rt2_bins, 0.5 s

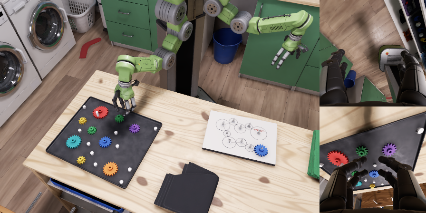R 223 -565 106, 9 -24 -97, 95 32 1, 26, tips 19 -21 146, 18 21 146, -18 21 147, -18 -21 147. L 397 350 97, 0 0 -100, 0 -100 0, 126, tips 18 74 147, 18 -74 147, -18 -74 147, -18 74 147. Base. Camera 1037 -808 1148, -55 30 -78, 52 85 -4

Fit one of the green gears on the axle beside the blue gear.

0 104 115 99 127 128 114 202 128 128 128 128 128 128 128 128 128 128 128 128 128 128 128 128 128 128 0 128 128 128 128 128 128 128 128 128 128 128 128 128 128 128
